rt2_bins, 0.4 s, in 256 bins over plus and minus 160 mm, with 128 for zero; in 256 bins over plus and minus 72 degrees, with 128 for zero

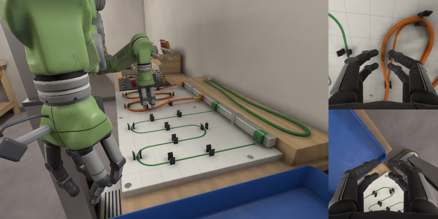R 86 -574 77, 0 0 -100, -78 62 0, 24, tips 18 -20 147, 18 19 147, -18 20 147, -18 -20 147. L 271 -65 1, 2 0 -100, -5 100 0, 22, tips 19 19 146, 18 -19 147, -18 -19 147, -18 19 147. Base. Camera 150 -815 299, 24 89 -40, 96 -27 -3

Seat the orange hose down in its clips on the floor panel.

0 128 128 128 128 128 128 205 128 128 128 128 128 128 128 128 128 128 128 128 128 128 113 127 129 128 237 128 122 128 128 134 128 128 134 128 128 121 128 128 128 128
